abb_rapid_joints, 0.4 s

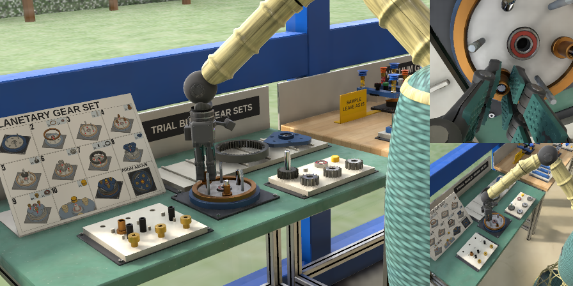R joints 137 12 20 98 -31 -47 -3, 779 -149 73, 0 0 -100, -54 84 0, 13. Torso joints 559. Camera -224 1076 615, 59 -75 -28, -79 -61 -6
MoveAbsJ [137.0,11.7,20.0,97.7,-30.9,-47.3,-3.2], vmax, fine, tool0;
g_MoveTo 13.3;
Set_torso [559.4];

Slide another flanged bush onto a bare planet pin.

MoveAbsJ [136.0,11.4,19.7,97.8,-31.1,-45.9,-3.1], vmax, fine, tool0;
g_MoveTo 6.6;
